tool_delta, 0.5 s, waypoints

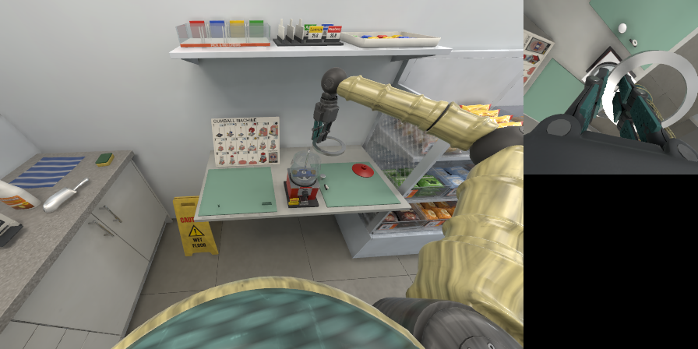R 260 427 688, 0 100 0, 54 0 -84, 19. Base. Head -14 44. Camera 762, 0 70 72, 100 0 0

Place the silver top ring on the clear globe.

R433456510500500500490 B500500500
